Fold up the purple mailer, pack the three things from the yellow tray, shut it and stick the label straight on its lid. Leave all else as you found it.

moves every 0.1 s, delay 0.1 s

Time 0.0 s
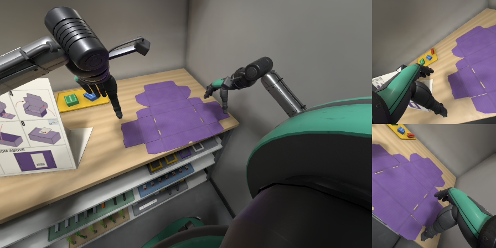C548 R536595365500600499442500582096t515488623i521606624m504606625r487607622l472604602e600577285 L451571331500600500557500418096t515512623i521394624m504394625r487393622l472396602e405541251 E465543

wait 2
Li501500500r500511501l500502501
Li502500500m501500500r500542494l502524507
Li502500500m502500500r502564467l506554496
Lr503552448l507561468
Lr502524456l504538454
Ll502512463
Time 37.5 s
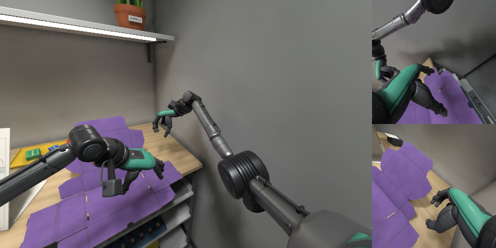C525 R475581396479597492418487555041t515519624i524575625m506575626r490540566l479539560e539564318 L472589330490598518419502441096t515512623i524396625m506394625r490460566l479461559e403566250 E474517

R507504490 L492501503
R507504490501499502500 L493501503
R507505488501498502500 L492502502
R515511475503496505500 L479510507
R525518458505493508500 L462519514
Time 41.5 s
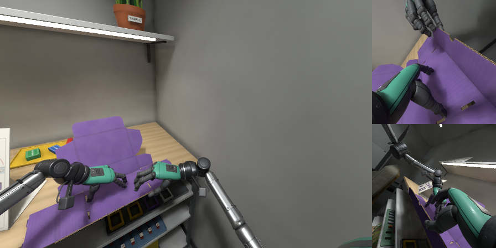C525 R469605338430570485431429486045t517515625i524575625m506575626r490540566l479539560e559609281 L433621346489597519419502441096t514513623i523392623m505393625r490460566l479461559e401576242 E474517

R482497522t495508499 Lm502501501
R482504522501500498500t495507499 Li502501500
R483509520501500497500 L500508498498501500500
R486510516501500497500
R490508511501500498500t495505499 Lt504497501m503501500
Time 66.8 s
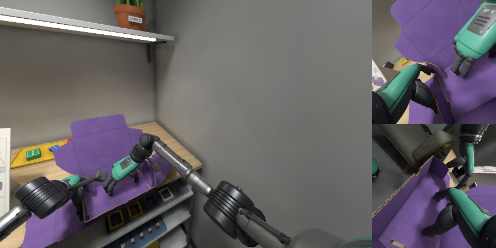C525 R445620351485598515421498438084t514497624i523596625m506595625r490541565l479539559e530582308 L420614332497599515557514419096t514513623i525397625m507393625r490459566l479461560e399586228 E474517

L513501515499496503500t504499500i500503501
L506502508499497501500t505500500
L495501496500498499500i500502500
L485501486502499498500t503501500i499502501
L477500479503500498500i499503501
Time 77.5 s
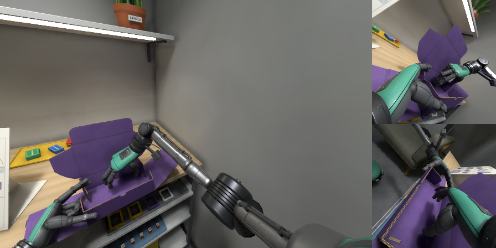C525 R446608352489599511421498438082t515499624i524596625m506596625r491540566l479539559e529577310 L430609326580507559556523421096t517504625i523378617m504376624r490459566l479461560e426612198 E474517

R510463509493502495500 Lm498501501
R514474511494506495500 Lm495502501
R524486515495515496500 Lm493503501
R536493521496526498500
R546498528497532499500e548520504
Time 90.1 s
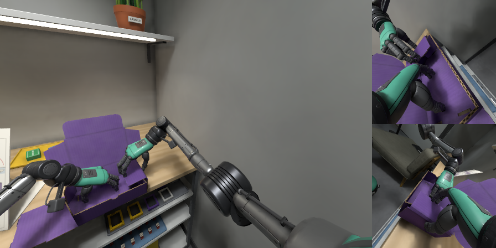C525 R453605359478597495423480440059t515510624i524584626m507586626r490543556l478542551e528571313 L428620343489598519421503439081t514502624i523403626m506408625r490460563l479461556e403582240 E474517

R498507502504502494500 Lt501497500m500498500r500499498l500499499
R498508503505502493500t502533493i498482498m499480495 Li500501500m500498500r500499499
R500509504505501493500e502498502 Lt501498500r500499501l500500501
R501510505505501493500 Lr500500502l500501502
R502511506504502493500 Li501502500m500499500
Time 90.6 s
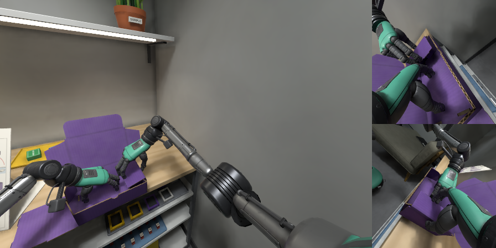C525 R453606359488599502421492439057t515514624i524584625m507587626r490543556l478542551e528571314 L428620343489598519421502439082t513502624i523403625m506406625r490459561l479460555e403582240 E474517

R502511506504502494500 Lt502499501r500500502l500501502
R502512506t503532492i499482498m499480496
Lr500500501
Lt502499500
L498509501r500500501l501500501
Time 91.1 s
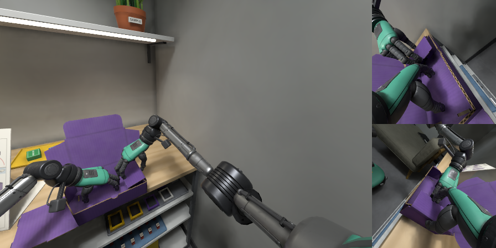C525 R453606359490599505421495439057t515515624i524585625m507588625r490543556l478542551e528571314 L428620344488598519421502439083t513502624i523403625m506405625r490459564l478461558e403582241 E474517

Rt502524495i499486500m499484498
R501510505502502496500t500508499i500495500m499495500
R500508505501501497500t500501500i500499500m500499500 L498508501
R499507504500501498500t500501500i500499500m500499500 L498504501
R498505503500501498500t500504500i499497501m499499500r500497510l501497509 L498499501e496496499
Rt500510499i499494501m498496500r500497509l501497508 L499488501
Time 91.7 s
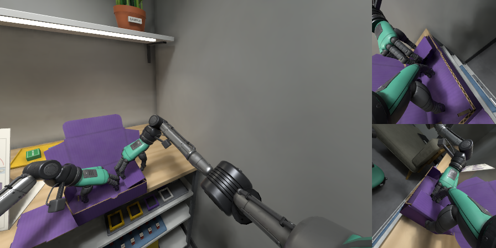C525 R453606359490599504421494439060t515514624i524587624m508589625r490543556l478542551e528570313 L428620343489598518421502439083t514502624i523403625m506405625r490459565l479461559e403582240 E474517

Rt500519498i499490501m498492500r500499505l501499504 L498476501
R499505501501501499500t501527495i498485500m499487499r500501498l500501498 L497473499500501500500t500501500m500499500r500500501l500500501
Rt502530493i498484499m499485498r500500497l501500497 L498473499
Rm499486498r500500497l501500498 L497474497500502499500m500494499
Rt502528494i499485499m500487498r500500497l501501498 L493474495m501494499
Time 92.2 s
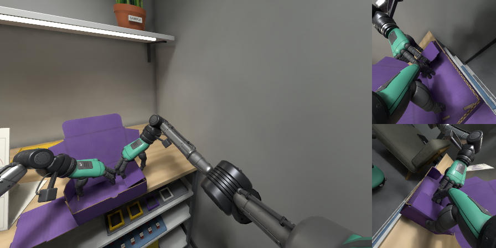C525 R453606359489599503421494439057t515515625i524586625m507589626r490541562l479540556e528570313 L427610342489598518420502439081t515502624i524404625m506408626r490459566l479461559e400578240 E474517

Rt502526494i499486499l500501498 L488473492500501500500m501494499
Rt502525495i499487499m500488498r500501497l500500498 L482474488500499499500m500499500
Rt502523495i499488499m500489498l500500498 L480481484497493492500m500501500
Rt502521496i499489500m500490499r500501498l500501498 L480487483493486483500m500502500
Rt502520497m500491499r500501498 L479493482489478473500
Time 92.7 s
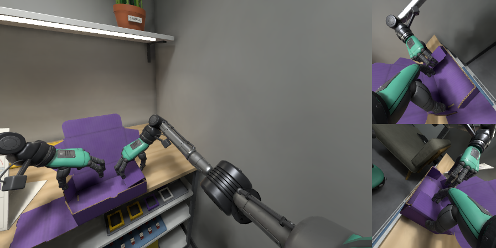C525 R453606359490599504421494439057t515515625i524586625m507589626r490542558l479540553e528570313 L420597336493598517423505437084t515502624i524405625m506402625r490459566l479461559e395574236 E474517

Rt502519497i499490500m500492499l500501499 L477496481486471466500
Rr500501499l500501499 L476497481484468463500
Rt501519497 L477496484484468462500
L481495488485468462500e494509470
Rt501521496i498489500m500491499 L485496492486468463500
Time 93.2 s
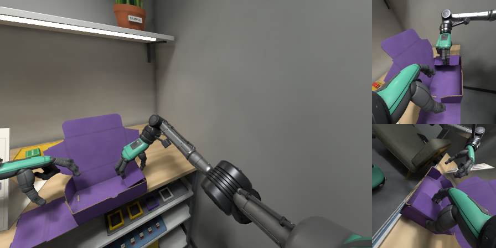C525 R453606359490599504421494439057t515515625i524586625m507589626r490543556l478542551e528570313 L410593326549587503474518405083t515502624i524405625m507403625r490459566l479461559e392579223 E474517

Rt502522496 L492498497490471465500
L498502501497475468500
Rt502523496m500490499 L502510502505480472500
L504517503511482475500
L506522504513483477500
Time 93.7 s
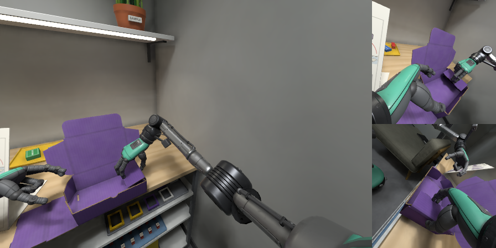C525 R453606359490599504421494439057t515515625i524586625m507589626r490543556l478542551e528570313 L408591325585544530531505405083t515502624i524405625m507403625r490459566l479461559e394588207 E474517

L507523505513484479500
L504515504508489487500
L501506502
L500501501
hold
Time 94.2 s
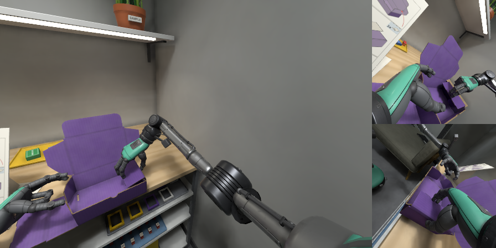C525 R453606359490599504421494439057t515515625i524586625m507589626r490543556l478542551e528570313 L410598327583512555554508416083t515502624i524405625m507403625r490459566l479461559e408602201 E474517

hold
hold
L500501500
hold
hold
L499500500
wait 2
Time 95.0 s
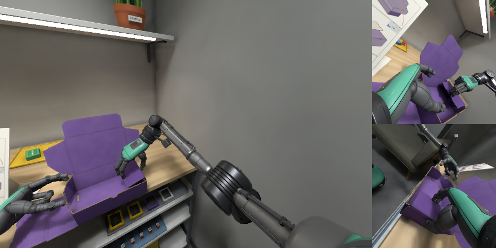C525 R453606359490599504421494439057t515515625i524586625m507589626r490543556l478542551e528570313 L410598327583513554554508416083t515502624i524405625m507403625r490459566l479461559e408602201 E474517

Lt498511498i497495499m498488499
Lt498517496i498485496m498485498
Lt498518495m498485498
Lt498516493i501486495m499488497
Lt499513493i501490496m499491498
Lt499509495i501492497m500493499
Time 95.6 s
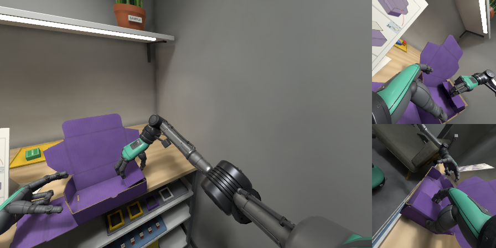C525 R453606359490599504421494439057t515515625i524586625m507589626r490543556l478542551e528570313 L410598327583513554554508416096t512522619i522389621m504386623r490459566l479461559e408602200 E474517

Li500495498m500495500
Li500495498m500496500
Li500496498m500495500
Lm500495499
Lm500497499
hold
L500501500500501499500
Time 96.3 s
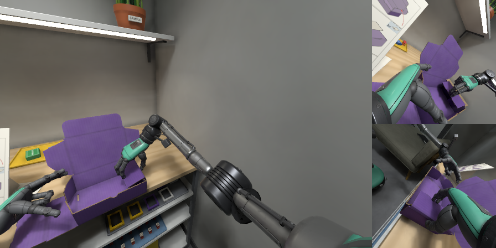C525 R453606359490599504421494439057t515515625i524586625m507589626r490543556l478542551e528570313 L410598327583513554554508416096t512528616i523377616m504373621r490459566l479461559e408602200 E474517

L504505500501503498500
L508509499502504497500
R499504501500501500500 L507510499502504497500
R499504501498500502500 L503510499501503498500
R499503502496500504500 L500508499501502499500
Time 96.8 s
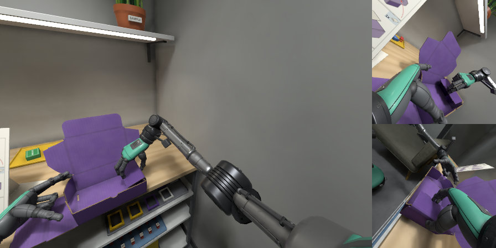C525 R453606359489599503421493439057t515515625i524586625m507589626r490543556l478542551e528570313 L413601326586508550550508414096t512528616i523377616m504373620r490459566l479461559e411604202 E474517

R499501502495500506500t501523495i498487499m500489498 L500507499
R498501502496500506500t501525495i498486499m500488498 L504503499498504499500
R498501502497500505500i499485499m500487498 L508501499496508498500
Rt502526495 L508502500499509500500
L508507500503507503500
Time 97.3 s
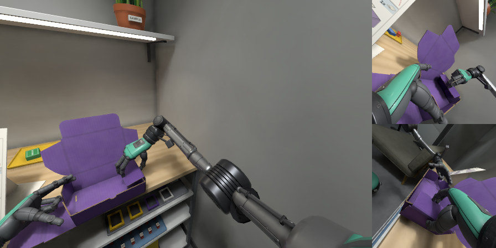C525 R452606359481598497422483439057t514516624i524586625m507589626r490543556l478542551e527569313 L415603325590507543543506410096t512528615i523377616m504373620r490459566l479461559e411604204 E474517

L508510499505501504500m498501501
L509511497505495504500m497502501
Rt502524495i498486499m500488497 L509509498503491501500m495503501
L508505501501489499500m493502501
L508503503499489498500m492501501
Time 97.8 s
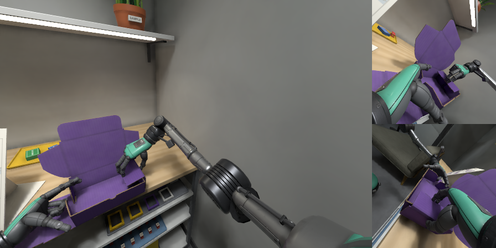C525 R452606360480598497422482440057t514516624i524586625m507589626r490543556l478542551e527569313 L420607325589509545544515411096t512528615i523377616m506374621r490459566l479461559e416608203 E474517

L507502503499490497500m492499500
Rt503523496i498487499m500489498 L504503502499493497500m494498499
Lm496497497
Rt503522496i499488499 Lm499496497
Lm501496497
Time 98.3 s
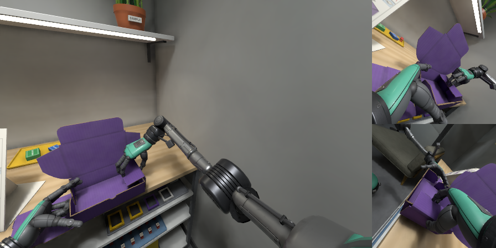C525 R452606360480598497422482440057t514516624i523586625m507589626r490543556l478542551e527569313 L422607326581507558556515419096t512528615i523377616m502373621r490459566l479461559e421610199 E474517

Lm502497497
Rm500490498 Lm502499499
Lm500502501
Lm497505504
Rt503521497 Lt500495503m496500502
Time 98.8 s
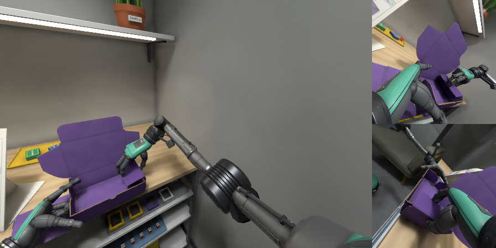C525 R452606359480598497422482439057t514516624i524586625m507589626r490543556l478542551e527569313 L422608326581507558556514419096t512528615i523377616m507371618r490459566l479461559e421610198 E474517

Lt501485507m497498500
Lt503482507
Lt503480506m497503500
Lt505482504m495504501
Lt507487502m493505501
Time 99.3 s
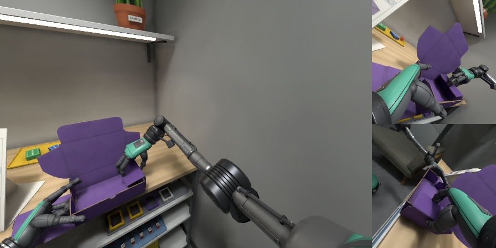C525 R452606360480598497422482439057t514515624i524586625m507588626r490543556l478542551e527569313 L422608326581507558556514419096t513511623i523377616m507372620r490459566l479461559e421610198 E474517

Rt503523496 Lt505491501m491504501
L499501501m491502501
Lt501496500m492499500
Lm494497499
hold
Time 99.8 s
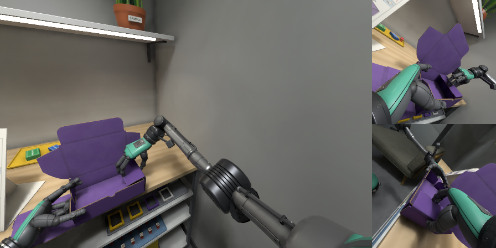C525 R452606360480598497422482440057t514515624i524586625m507588626r490543556l478542551e527569313 L422607326581507558556515419096t519498625i523377616m502376621r490459566l479461559e421610198 E474517

hold
hold
R497503501500499499500t504527494i498486499m500488497
R496504501501499498500t505537490i498481498m500483496
R495504501502499497500t505537490i498480498m500482496
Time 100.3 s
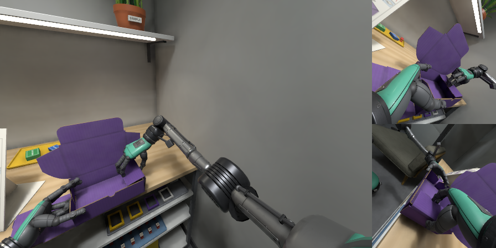C525 R452606360482598497423484439056t515516624i524586625m507588626r490543556l478542551e526568313 L422607326581507558557515419096t519497625i523377616m501373621r490459566l479461559e421610198 E474517

R495505500502499497500 Lm505500500
R496505500502500497500t504536490m500482496 Lm508501500
R497506500503501496500 Lm510502501
R498506499503501496500
R499507500503501496500 Lm499501501
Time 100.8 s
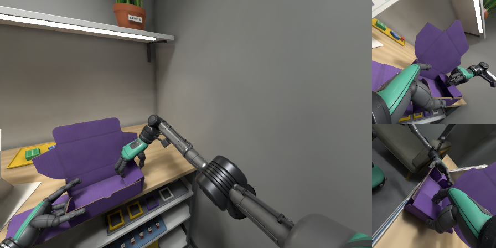C525 R451607360489599503422494438051t515519624i524584625m507587626r490543556l478542551e524566313 L422608326581507558557514419096t519496625i523377616m510374621r490459566l479461559e421610198 E474517

R500508501503501496500 Lm495500500
R500508501502501496500 Lm494499500
hold
Rt504532491i498481498m500483496
hold
Rt504531491i498482498
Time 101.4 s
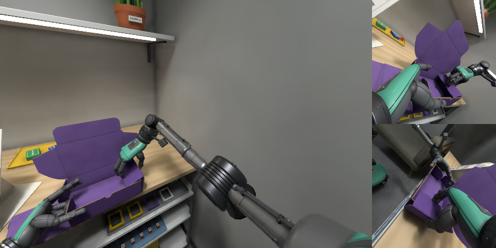C525 R451607360493600506422498438051t515520624i523584625m507587625r490543556l478542551e524566313 L422608326581507558557513419096t519496625i523377616m505373621r490459566l479461559e421610199 E474517

R501508502t504530492
R501506503499500501500 L499502501
R500503503497500503500 L499504501
R500501504496500504500 L500505501
R499499503496500505500 L500504501
R499499501496500505500
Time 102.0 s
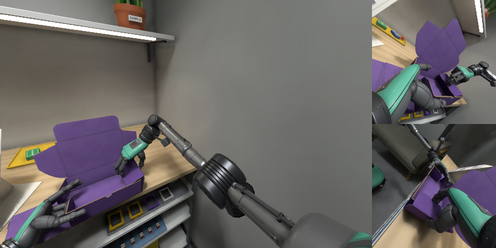C525 R451607361488599501422491437051t515520624i523584625m507587625r490543556l478542551e523565313 L422609326581507558557513419096t519496625i523377616m505373621r490459566l479461559e422610198 E474517

R498499500497500504500
R496499498t503531491 L500500500
R495499497
R495500496500501500500
R496500496
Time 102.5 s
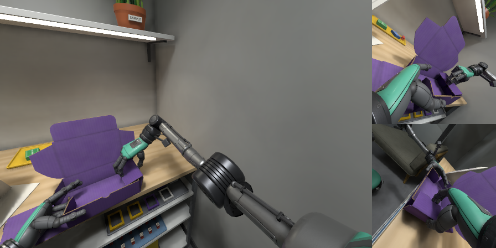C525 R450607360484599498423487438051t514519624i523584625m507587625r490543556l478542551e523564312 L422609326581507558557513419096t519496625i523377616m505373621r490459566l479461559e422610198 E474517

R497500498500500500500 L501500500
hold
hold
hold
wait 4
R498501500503499497500 Lt496506499i501527509m502531504
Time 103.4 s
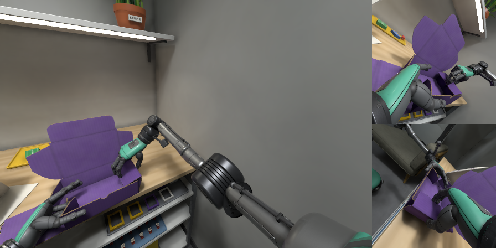C525 R449607359485599499423487438051t514519624i523584625m507587625r490543556l478542551e522564312 L422610326581507558557513419096t519496625i523377616m505373621r490459566l479461559e422610198 E474517

R497502501506499493500 L500499499r500501500
R498502501505499494500 L500498499t496505500
L500496499
Rt504531491i499483498m500485496 L501489497e491495494
Rt504529492i499484498m500485497 L501482495499501501500r500500501
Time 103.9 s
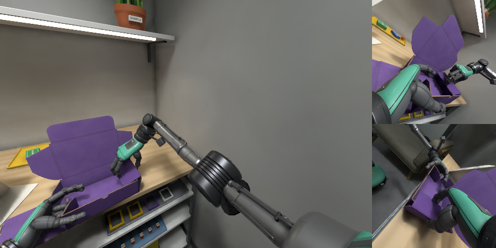C525 R448607360491599504423495436051t514519624i523584625m507587625r490543556l478542551e520562312 L422609326581507558557513419083t515502624i524404625m507404625r490460566l479461559e422610198 E474517

Rm500486497 L497478494495505506500
Rt504528493i498485499 L492476494490509513500
L486473493485514521500
Rt503527493 L481474492481518527500
L482481495485521532500r500500499
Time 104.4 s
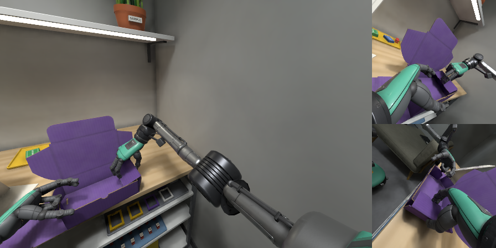C525 R448607360491599504423495436051t515519624i523584625m507587625r490543556l478542551e520562312 L420598322585529544543511410083t515502625i524404625m507404625r490460567l479461560e401597196 E474517

L486490500492524534500
L491497505502527537500
L495501510510530538500
R500502501501501499500 L498503514513532538500
L499502517514533538500
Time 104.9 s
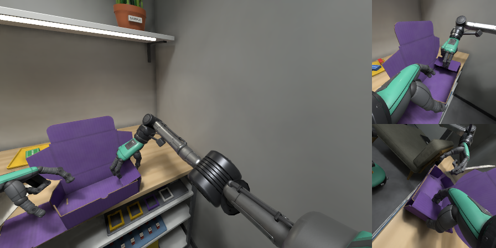C525 R448607360491599504423495436051t515519624i523584625m507587625r490543556l478542551e520562312 L412595321557582507490516402083t515502625i524404625m507404625r490460566l479461560e390581214 E474517

L501502518514533539500
L504502519513531538500
L507503518511526530500
L511505517508519522500
L515513516504510512500
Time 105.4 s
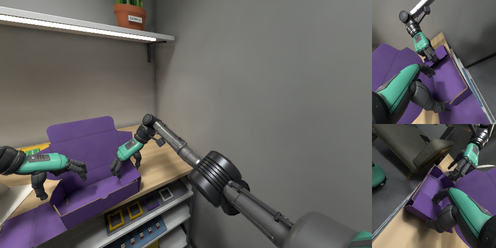C525 R448607360491600504423495436051t514519624i523584625m507587625r490543556l478542551e520562312 L411597331498599513429508430083t515502625i524404625m507404625r490460566l479461560e392574230 E474517

L518521516
L516526514
L513528511
L509530507
L507529505
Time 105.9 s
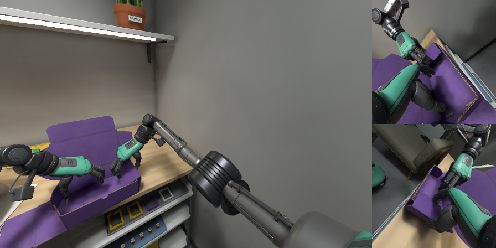C525 R448607360491600504423495436051t514519624i523584625m507587625r490543556l478542551e520562312 L419608339488598517422502437083t515502625i524404625m507404625r490460566l479461560e398577236 E474517

L503525503e503506499
L501521501
L500516500
L500512500
L499509500
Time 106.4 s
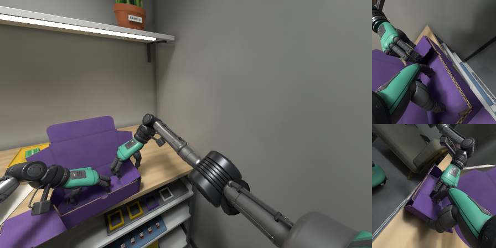C525 R448607360491600504423495436051t514519624i523584625m507587625r490543556l478542551e520562312 L421620340489598518422502437084t514503624i524404625m507404625r490460566l479461560e400581236 E474517

R500502501t504528493i499484498 Lt501499500
Li500499501
hold
hold
R498502500502500498500 L499510500t502498500
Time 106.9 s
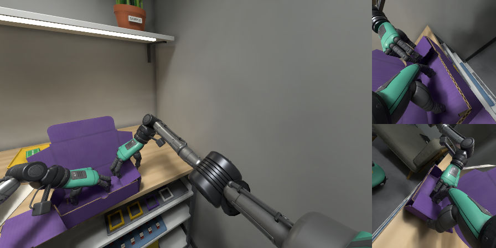C525 R448607360491599504423496437051t514519624i523584625m507587625r490543556l478542551e520563312 L421620341489598518422503437084t514503624i524405626m507404625r490460566l479461560e400581237 E474517

R496503499503500496500
R495503499503500495500
R495503498504500495500 Li500498499
R494503498505500495500 Lt502497501
R494503498505500494500
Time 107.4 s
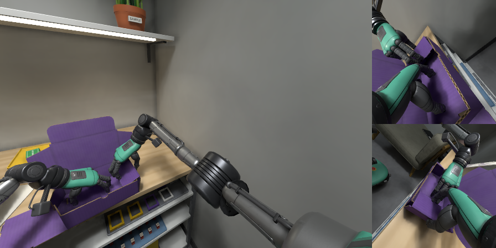C525 R447608359497600509423504437050t514519624i523583625m507586625r490543556l478542551e519563312 L421620341489598519422503437084t514503624i524405626m507404625r490460566l479461560e400581237 E474517

R494503498504500495500 Lt503497501
R495502498503500496500 Lt503496501i500497500
R495502499503501496500
R495503499503501497500 Lt503496501
hold
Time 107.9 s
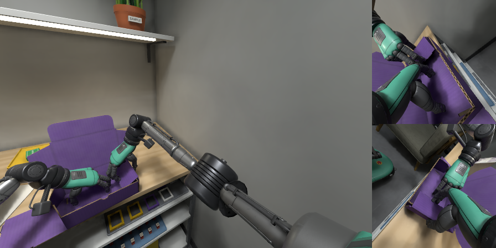C525 R446608359507598517423517438050t514519624i524582625m508585625r490543556l478542551e517563311 L421620341489598518422503437084t514503624i523404625m507405625r490460566l479461560e400581237 E474517

R496502500500500500500
Lt504497501m500497500
hold
R497502500499500501500t505530491i498485498m498486496
R498503501498501504500t506533490i498484498m498485496 Lm499497500
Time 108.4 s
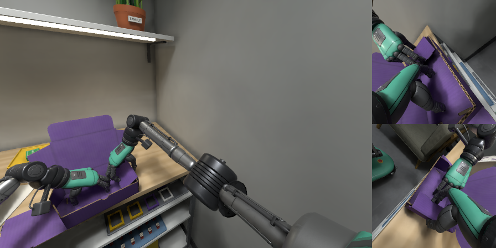C525 R446609358509598519423519439050t514519624i524582625m508585625r490543556l478542551e517563311 L421620341488598518422502437083t514502625i523404625m507405626r490460566l479461560e400581237 E474517

R499504503497502507500i498483498
R500504504497503509500m499484496 Lm499497499
R500504505498503510500 Lt503498501i500499500
R499505503497503510500t504530490i499482496m499489498 Lt501494501i500502500m500503500r500499499l500500499
R498506501497503509500t503527491i500487497m499492499 Lt501489501i500504500m501506500r500500497l500500497
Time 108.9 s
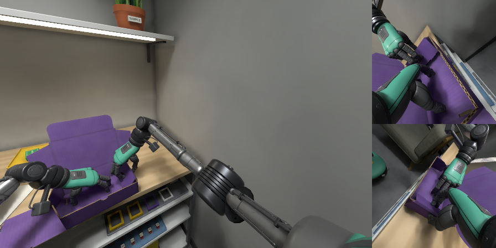C525 R447609360497599516419507441023t517532622i522569624m506570621r490543556l478542551e522568312 L421620341489598518422503437086t515504625i523405626m505402625r490460566l479461559e400581236 E474517

R498508500497501506500t502525492i499487497 Lt501484501i500506500m501508500l501500497
R498511500497500503500i499488497 Lt501485501i500506501r500500497
R498513501497499503500m500494499 Lt502488501i501505501m500502500r500500497l501499498
R499514501497499503500t503528488i499490498 Lt502493501i501503501m500498500r500500497l500500498
R499514502497499503500 Lt502496501r500500497l500500498
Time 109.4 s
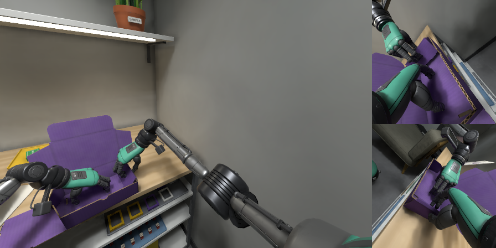C525 R447610361487598512418496442018t516534622i523567624m505567622r490543556l478542551e525572312 L421620341488598518422502437078t513500625i523404625m506410625r490460561l479460556e400581237 E474517

R500514502496499503500 Lt502498500i501502500m500497500r500499498l500499498
R500514502496499503500t503526489 Lt502499500i501501500r499498500l500499500
R500513502497499502500 Lt503500500m500498500r499499501l500500501
R500511502497499502500 Lr500500502l500501502
R499510502496499502500 Lt502500500r500500503l500501502
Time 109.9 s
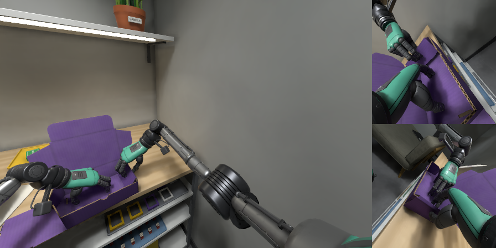C525 R448610362480598507420488442016t516538621i522570625m505570623r490543556l478542551e526572312 L421620341488598518422502437080t513500624i523405625m506406625r490459560l479460555e400581237 E474517

R499509502497500502500 Lt502501500i501500500m500499500l500500502
R499508501498500501500 Lr500500502
R498507501 Ll501500502
Rt503520490i499485495m500490496 Lr500500501
Lr500500501
